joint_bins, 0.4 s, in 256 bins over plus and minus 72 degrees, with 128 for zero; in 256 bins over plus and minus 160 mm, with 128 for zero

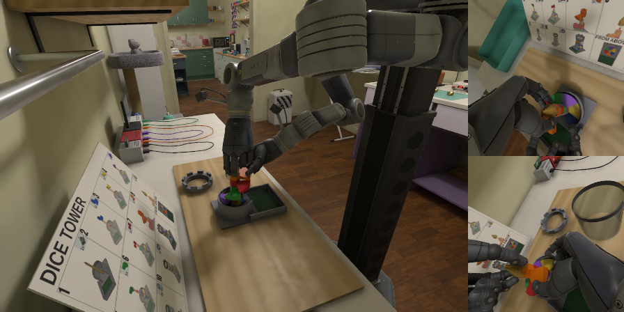R joints 32 -28 -62 107 -65 -50 143, 422 -25 128, 78 47 -42, 33 -87 -36, 35, tips 17 12 124, 15 81 126, 6 43 74, -10 40 66, -21 39 59. L joints 3 92 -107 83 81 -91 144, 453 1 168, -12 -23 -96, -44 -86 26, 25, tips 15 -27 125, 24 -67 125, 7 -66 125, -10 -40 66, -22 -39 59. Torso joints 630. Base. Camera 628 560 502, -27 -85 -46, -95 32 -4

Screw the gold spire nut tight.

128 128 128 128 128 128 128 55 128 128 128 128 128 128 128 128 128 128 128 128 128 128 128 128 128 128 128 128 128 128 18 128 127 127 128 131 128 128 129 128 128 128 128 128 128 128 128 128 128 128
